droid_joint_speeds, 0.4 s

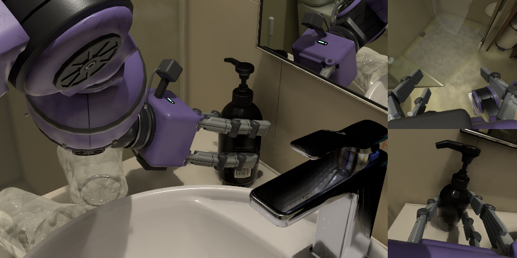R joints -48 142 39 87 33 -64 -46, 709 -554 881, 56 -74 -37, -80 -61 1, 61. L joints -38 7 -10 144 -1 -32 2, 219 206 669, 66 0 -75, -2 -100 -2, 128. Torso joints 341. Camera -20 -578 1365, 83 10 -55, 12 -99 0

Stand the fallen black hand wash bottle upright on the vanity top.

[0.00, 0.00, 0.00, 0.00, 0.00, 0.00, 0.00, 0.28, 0.00, 0.00, 0.00, 0.00, 0.00, 0.00, 0.00, 0.00, 0.000]
